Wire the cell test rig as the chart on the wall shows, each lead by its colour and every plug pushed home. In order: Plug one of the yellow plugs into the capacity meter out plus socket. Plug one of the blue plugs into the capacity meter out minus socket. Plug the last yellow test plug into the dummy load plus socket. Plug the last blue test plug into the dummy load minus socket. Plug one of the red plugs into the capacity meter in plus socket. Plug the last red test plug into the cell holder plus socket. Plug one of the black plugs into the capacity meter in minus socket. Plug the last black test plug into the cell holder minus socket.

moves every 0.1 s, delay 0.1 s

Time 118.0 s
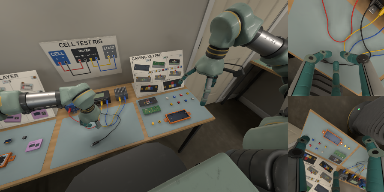C545 R556575336500600500407500463142t500418647i571541647m429541647e615542309 L430626321485599506504495600026t500521647i518489647m482490647e382549281

L515511457499450494500
L511511469498456495500
L507510479498463497500
L503508488499472498500
L501506494499480499500
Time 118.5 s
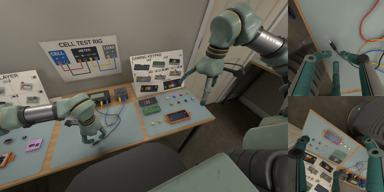C545 R556575336500600500407500463142t500418647i571541647m429541647e615541309 L435630307491600497446498584026t500521647i518489647m482490647e379561277

L500504497500488499500
hold
hold
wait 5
L497503498
L495508496
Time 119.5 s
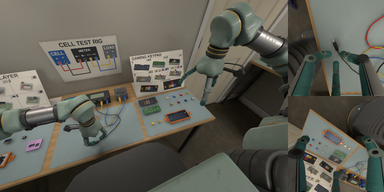C545 R556575336500600500407500463142t500418647i571541647m429541647e615541309 L435632306493600495435499576026t500521647i518489647m482490647e378564276

L493514495
L493518494500499500500
L494520495
L496520497
L497516498
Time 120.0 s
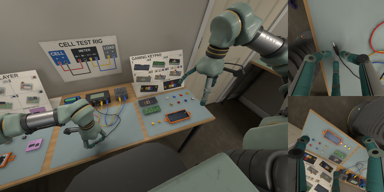C545 R556575336500600500407500463142t500418647i571541647m429541647e615541309 L433637305493600495434499575026t500521647i518489647m482490647e377568274

L499512499
L499507499
hold
hold
hold
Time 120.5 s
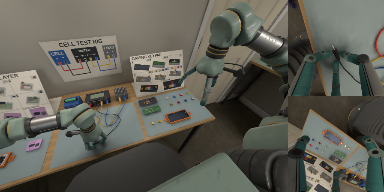C545 R556575336500600500407500463142t500418647i571541647m429541647e615541309 L433642305493600495434499575025t500521647i518489647m483490646e377571273

hold
Lt500495500i495503500m503502501
hold
Lt500495500i495503500
L499501498t500495500i495503500m504502500
Lt500495500i495503500m504503500
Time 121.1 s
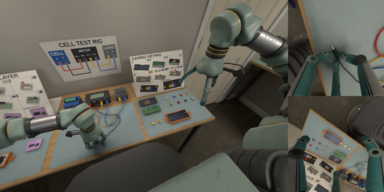C545 R555575336500600500407500463142t500418647i571541647m429541647e615541309 L433642305493600496434499575017t500516647i514492647m485491647e377571273

Lt500500499i499501499m504502500
Lt500494497i493505496m506504497
L499501498499500500500t500492497i491506495m508505496
hold
Lm506504497
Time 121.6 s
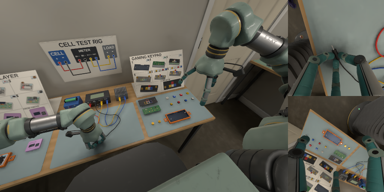C545 R555575336500600500407500463142t500418647i571541647m429541647e615541309 L433642305493600496434499575010t500514647i510493646m489493646e377571273

hold
hold
Lt500494497i496505498m503504498
L499499498500500499500t500498498i501502499m500502499
Lt500502499i506499501m496499501
Lt500503500i508498501m494498501
